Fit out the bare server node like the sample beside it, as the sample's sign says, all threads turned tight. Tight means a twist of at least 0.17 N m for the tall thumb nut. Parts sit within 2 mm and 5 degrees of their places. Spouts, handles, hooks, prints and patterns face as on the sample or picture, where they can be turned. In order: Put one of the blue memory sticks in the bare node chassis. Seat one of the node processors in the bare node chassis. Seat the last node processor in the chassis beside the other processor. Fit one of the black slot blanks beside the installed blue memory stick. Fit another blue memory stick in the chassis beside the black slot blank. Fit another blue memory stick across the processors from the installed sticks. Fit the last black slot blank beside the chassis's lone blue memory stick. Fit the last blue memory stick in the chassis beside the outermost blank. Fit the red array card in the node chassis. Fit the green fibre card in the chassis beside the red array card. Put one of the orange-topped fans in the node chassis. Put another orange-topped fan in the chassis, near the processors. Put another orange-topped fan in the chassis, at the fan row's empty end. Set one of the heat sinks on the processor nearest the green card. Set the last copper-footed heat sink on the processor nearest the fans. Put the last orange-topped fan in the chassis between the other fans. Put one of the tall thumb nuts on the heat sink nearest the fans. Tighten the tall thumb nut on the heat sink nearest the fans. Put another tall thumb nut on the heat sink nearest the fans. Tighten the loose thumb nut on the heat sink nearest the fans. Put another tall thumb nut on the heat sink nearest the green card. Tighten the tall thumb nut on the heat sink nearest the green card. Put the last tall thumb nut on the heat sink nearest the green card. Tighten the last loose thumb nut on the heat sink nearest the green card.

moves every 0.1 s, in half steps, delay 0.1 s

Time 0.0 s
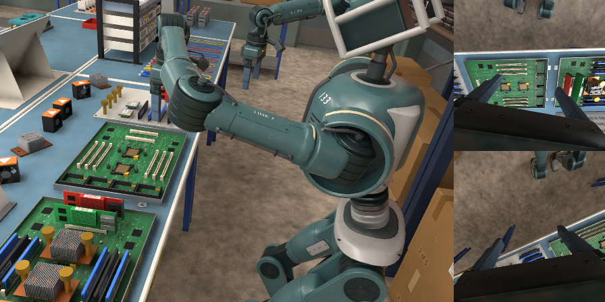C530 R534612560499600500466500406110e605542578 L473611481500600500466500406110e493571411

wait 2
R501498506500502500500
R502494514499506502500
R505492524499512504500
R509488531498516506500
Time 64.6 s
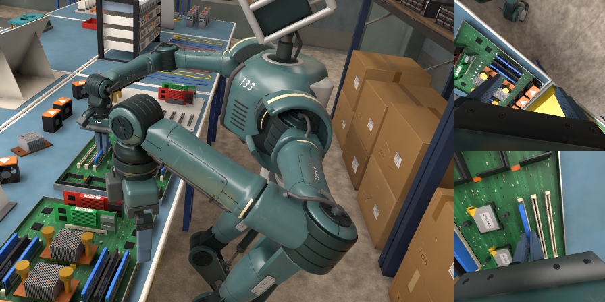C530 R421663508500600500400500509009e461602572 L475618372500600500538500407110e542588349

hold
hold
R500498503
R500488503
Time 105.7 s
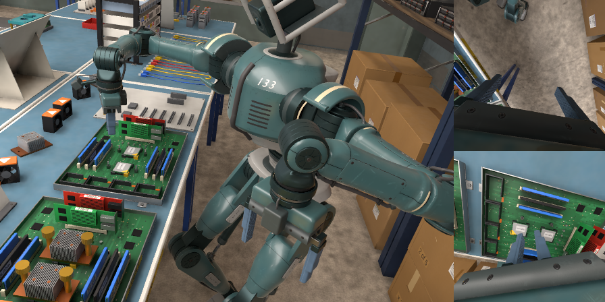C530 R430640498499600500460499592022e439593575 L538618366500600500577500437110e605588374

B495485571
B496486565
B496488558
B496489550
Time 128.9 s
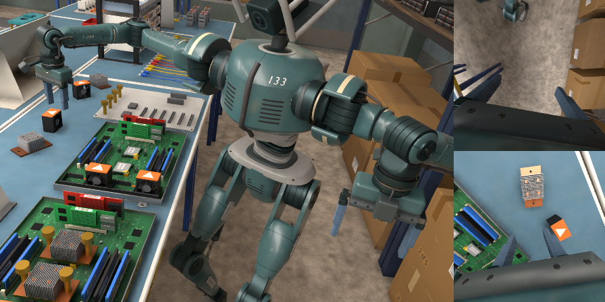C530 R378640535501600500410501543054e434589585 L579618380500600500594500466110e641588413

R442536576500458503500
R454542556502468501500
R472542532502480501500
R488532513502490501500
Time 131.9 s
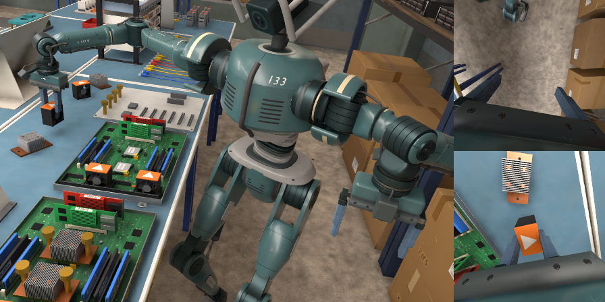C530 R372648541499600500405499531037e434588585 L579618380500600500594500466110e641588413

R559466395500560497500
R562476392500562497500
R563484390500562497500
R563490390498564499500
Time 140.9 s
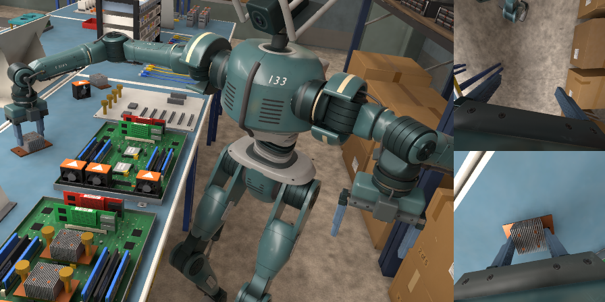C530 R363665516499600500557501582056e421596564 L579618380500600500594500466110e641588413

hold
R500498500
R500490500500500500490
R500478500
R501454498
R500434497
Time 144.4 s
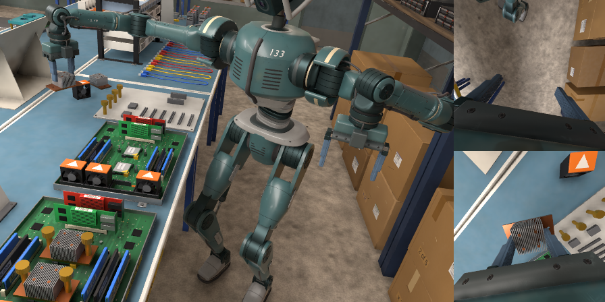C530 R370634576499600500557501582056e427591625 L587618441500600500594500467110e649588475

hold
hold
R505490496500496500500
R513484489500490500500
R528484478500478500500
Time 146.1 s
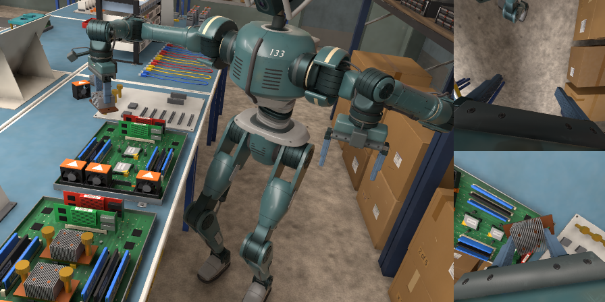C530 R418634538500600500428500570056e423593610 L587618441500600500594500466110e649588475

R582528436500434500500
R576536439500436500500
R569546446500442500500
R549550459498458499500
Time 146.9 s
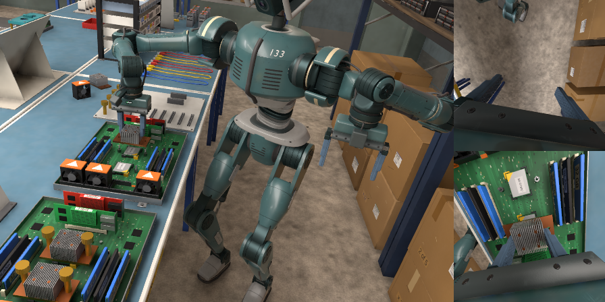C530 R442651519500600500400500509056e422601592 L587618441500600500594500466110e649588475

hold
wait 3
R500500500
R501504498499500502500
R502508497499498502500
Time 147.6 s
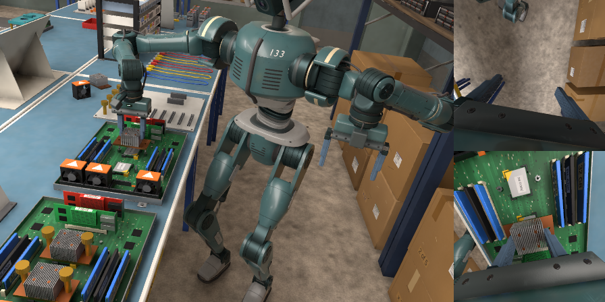C530 R442653519500600500400500509056e422602592 L587618441500600500594500466110e649588475

R502508497
R500508500
R500508500
R500508500
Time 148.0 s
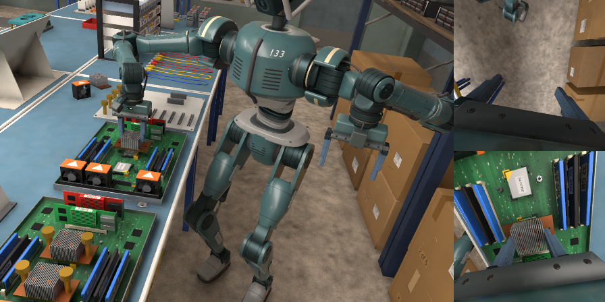C530 R442655518499600499400499508056e422602592 L587618441500600500594500467110e649588475

R500508500
R500510500
R500510500
R500508500
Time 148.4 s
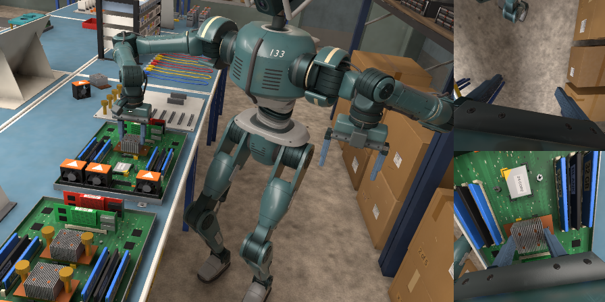C530 R442658518499600499400499508056e422603592 L587618441500600500594500467110e649588475

R500508500
hold
hold
R502506501
R500502500
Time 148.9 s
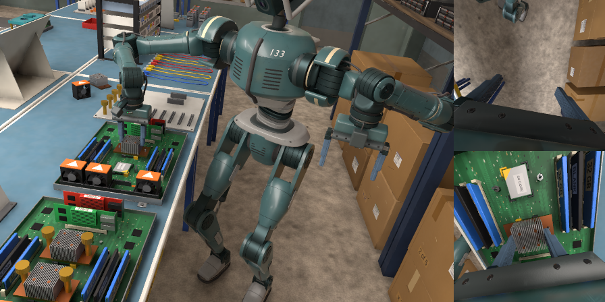C530 R442658518499600500400499508056e422604591 L587618441500600500594500466110e649588475

R500494500
R502486501
R500478500
R500478500
R500482500
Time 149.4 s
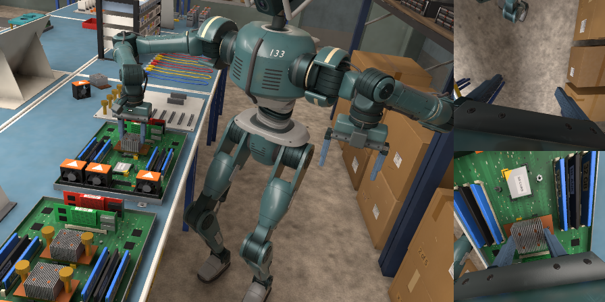C530 R442655518499600499400499508056e422603592 L587618441500600500594500467110e649588475

R500486500
hold
hold
hold
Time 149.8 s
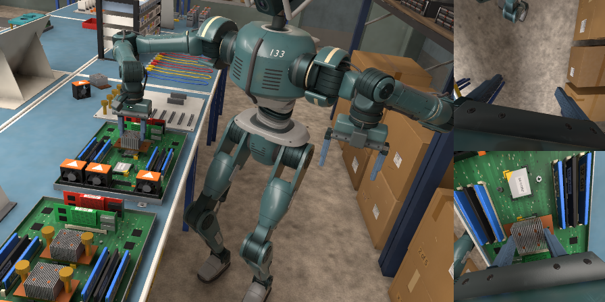C530 R442654518499600499400499508056e422602591 L587618441500600500594500466110e649588475

R500500500
R500502500
R500504500
R500508500
R500510500
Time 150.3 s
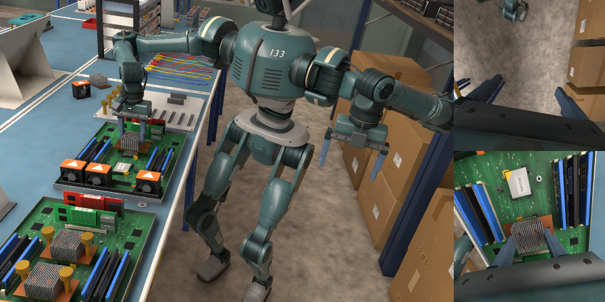C530 R442655518499600499400499508056e422603592 L587618441500600500594500466110e649588475

R500510500
R502508501
R502508501
R500510500
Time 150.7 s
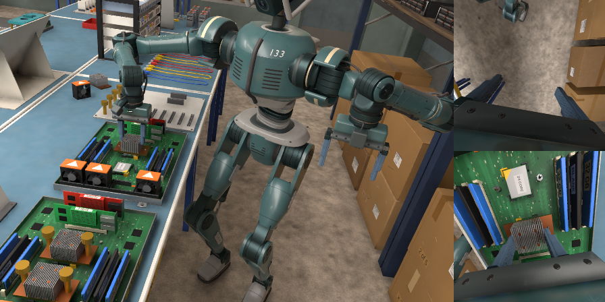C530 R442658518499600499400499508056e422604592 L587618441500600500594500466110e649588475

R500510500
hold
R500506500499500502500
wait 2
R500508500499500502511
hold
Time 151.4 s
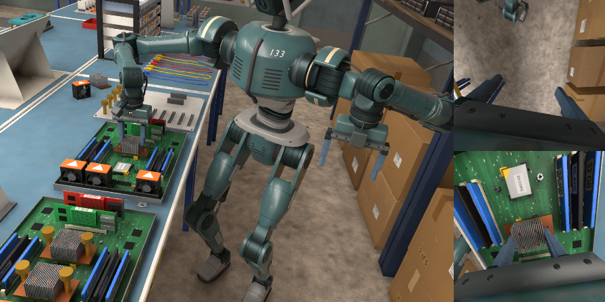C530 R442658518499600500400499508056e422604591 L587618442500600500594500466110e649588475

hold
hold
R499496502
R499486502
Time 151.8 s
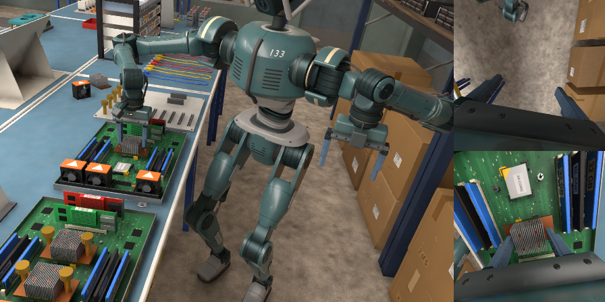C530 R442659518498600499400498508067e422604592 L587618441500600500594500467110e649588475

R498468503500502500500
R495448511500506500500e497474508
R485442534500516500500e496468536
R468450568500530500500
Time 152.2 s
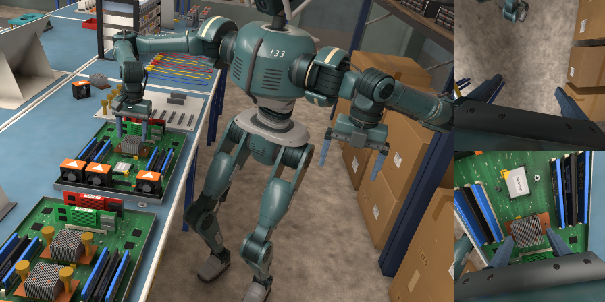C530 R442652519498600499401498510067e422601593 L587618441500600500594500466110e649588475

R455462596501540498505
R450472609501546498500
R447480613501548498500
R447486613503548500500
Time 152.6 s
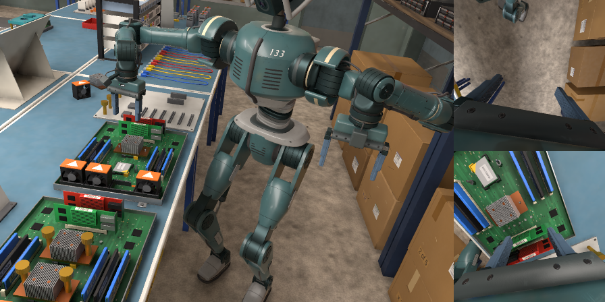C530 R433643538499600499407499538072e424595614 L587618441500600500594500466110e649588475

R446490614502550501500
R446492614500550500500
R446492614500550500500
R446496614503548500500
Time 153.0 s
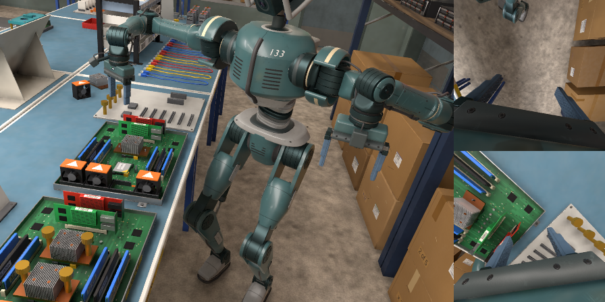C530 R421641564499600500428499569072e435589638 L587618441500600500594500467110e649588475

R445498613502548501500e562484565
R444500615500550500500e560492556
R445502616500550500500
R446504614502548501500
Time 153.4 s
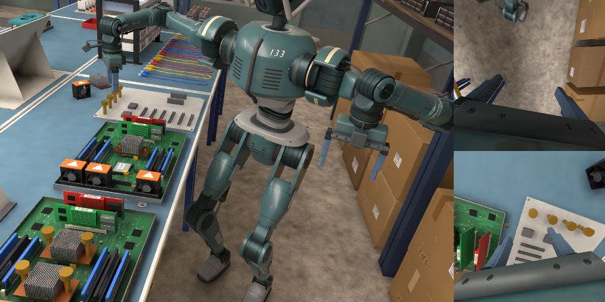C530 R409640589499600500459500591072e449585654 L587618441500600500594500467110e649588475

R446506614502548501500
R444508615500550500500
R446510614500550500500e521498513
R446512614502548501500e508504506
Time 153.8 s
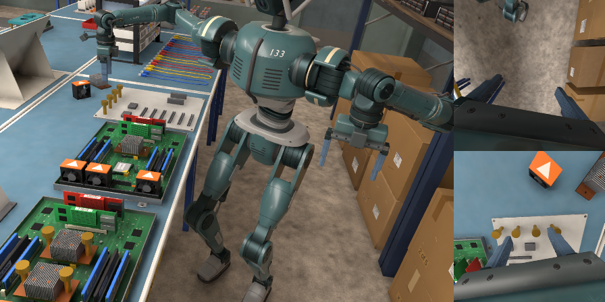C530 R397642615500600500496500600072e457582660 L587618441500600500594500467110e649588475

R446514614502548501500e496506499
R445518613502548501500e488506493
R447524610502548501500e479508487
R448530605502546501500e468510479
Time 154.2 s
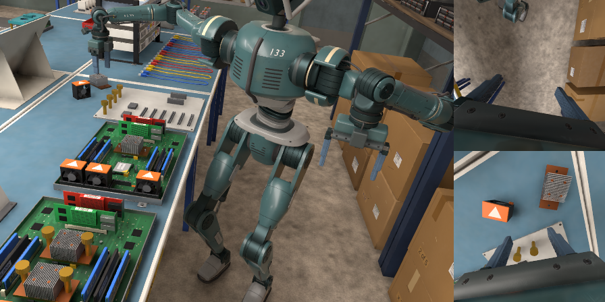C530 R385645640500600500532500595072e458583660 L587618441500600500594500467110e649588475

R457534590502538501500e465516477
R468538568502528501500
R477536542502518501500
R487530518502508501500
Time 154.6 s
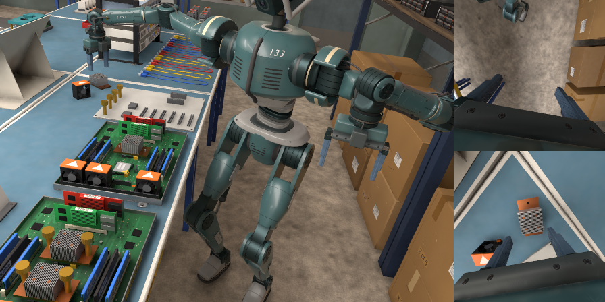C530 R376653661500600500560500580072e449587654 L587618441500600500594500466110e649588475

R495520504
hold
R498502499500500500500
hold
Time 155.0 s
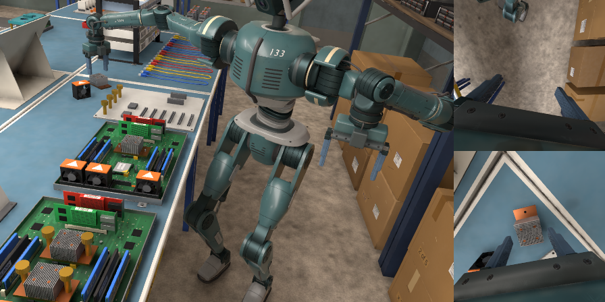C530 R374657662500600500562500579072e448588653 L587618441500600500594500467110e649588475

hold
R502506497
R505514496499500502500
R505522496
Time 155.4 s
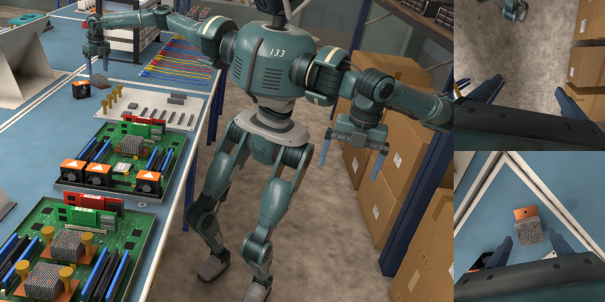C530 R375658662500600500562500579072e448588654 L587618441500600500594500467110e649588475

R502524497
R501524498500498500500
R500522500
R500516500
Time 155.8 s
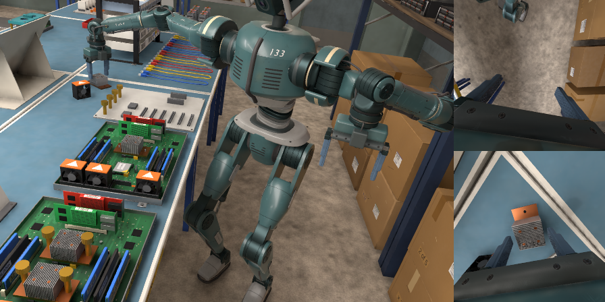C530 R375663661499600500561501579072e448588653 L587618441500600500594500466110e649588475

R500510500500500500477
R500504500
hold
hold
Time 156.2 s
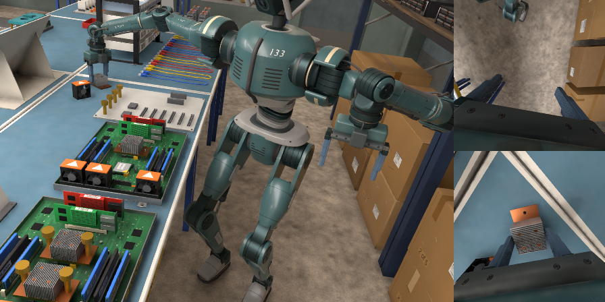C530 R375665661499600500561501579056e447589653 L587618441500600500594500466110e649588475

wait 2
R500498500
R500490500500500500490
R500476500
R504456491
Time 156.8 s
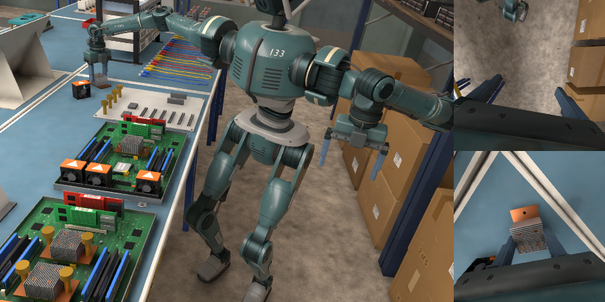C530 R375664661500600500561500579056e448589653 L587618442500600500594500467110e649588475

R508438476500498500500
R519434447500494500500e532486524
R530438418500492500500
R538448401500490500500
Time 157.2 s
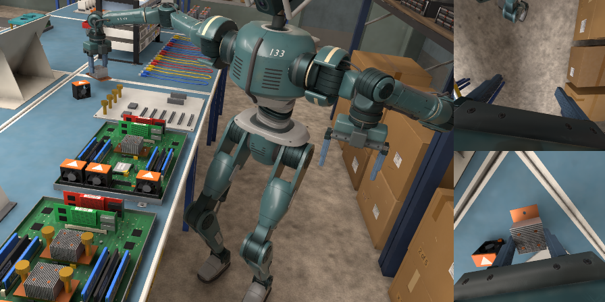C530 R378652653499600500559500581056e452586656 L587618442500600500594500466110e649588475

R542458392498490499500
R545466384498490499500
R546470383498488499500e502500501
R544476381498488499500e489508495
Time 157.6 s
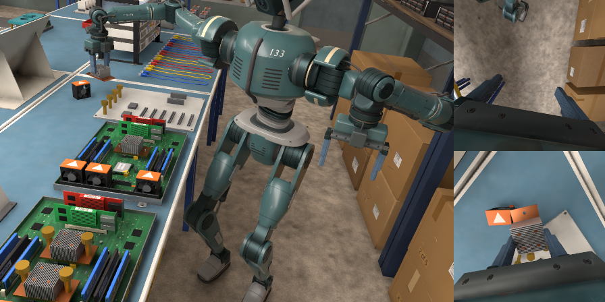C530 R389642627499600501551500586056e457582659 L587618441500600500594500467110e649588475

R544480381498490499500
R544482381498490499500
R544484381498488499500
R546486383498488499500
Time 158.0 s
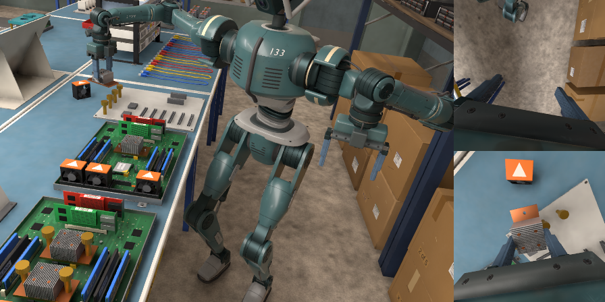C530 R398638601499600500544500590056e451583655 L587618441500600500594500467110e649588475

R546490383498488499500e451520459
R545490384498488499500
R543492383498488499500
R545494384500488497500
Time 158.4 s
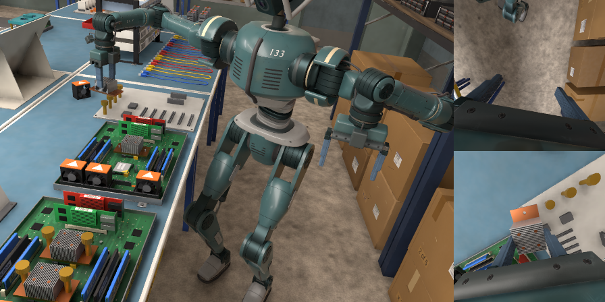C530 R407636579499600500537501593056e443586648 L587618441500600500594500466110e649588475

R545496384500488500500
R545498384500488500500
R546500383498490499500
R545502384498490499500
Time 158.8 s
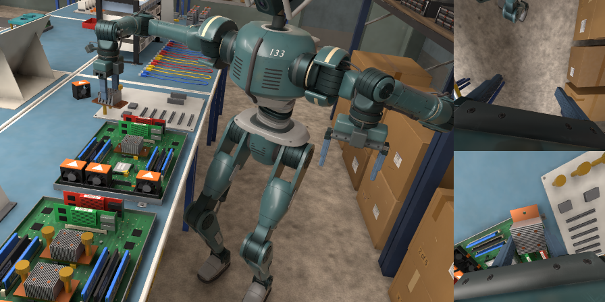C530 R418636550500600500528500596056e427593624 L587618441500600500594500466110e649588475

R545504384500488500500e467518386
R544508386500488500500e476514384
R544510386498488499500e487514386
R544514386498490499500e497516386
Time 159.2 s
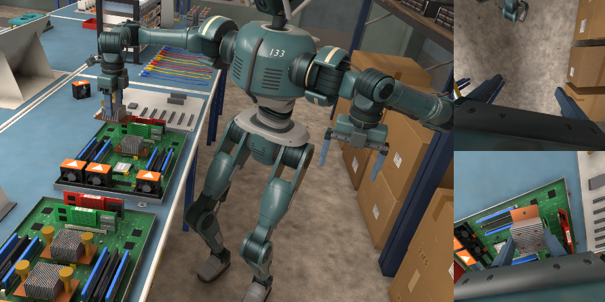C530 R427638527500600500520500598056e422596605 L587619441500600500594500466110e649588475

R544520386499490502500e507516386
R540530391499490502500e516518390
R538536401500490500500e522518402
R527542426498492499500e520514433
